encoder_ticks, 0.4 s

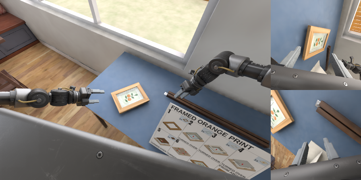R joints 81 26 -107 80 -57 17 -62, 530 -148 129, -18 36 -91, 42 -81 -41, 42. L joints 24 76 -75 117 1 -2 141, 405 320 125, 53 -61 -59, 39 -44 81, 80. Torso joints 862. Base. Camera 118 18 745, 53 14 -84, 26 -97 0
2970,2344,832,2955,1400,2240,1346,42,2318,2917,1196,3375,2058,2023,3654,80,862,0,0,2048

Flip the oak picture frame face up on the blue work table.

done
